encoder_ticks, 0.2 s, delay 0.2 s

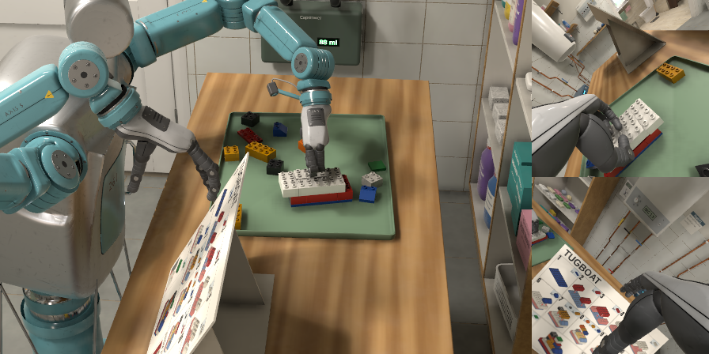R joints 52 124 5 113 123 -81 22, 370 -392 320, 0 0 -100, 100 0 0, 96, tips 15 -12 123, 21 106 124, 4 106 125. L joints 122 36 -111 94 125 -45 -35, 554 78 54, 0 -3 -100, -20 98 -3, 4, tips 18 -33 106, 19 -60 107, 7 -43 74. Torso joints 170. Base. Camera 620 -1457 1036, -9 84 -54, 100 10 -1
2636,3457,2104,3339,3446,1131,2302,96,15,-12,123,21,106,124,4,106,125,3439,2458,788,3118,3472,1538,1647,4,18,-33,106,19,-60,107,7,-43,74,170,0,0,2048

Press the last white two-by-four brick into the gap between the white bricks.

2634,3456,2104,3339,3446,1132,2301,96,15,-12,123,21,106,124,4,106,125,3425,2458,787,3117,3465,1547,1641,1,18,-36,106,19,-53,108,7,-43,74,170,0,0,2048
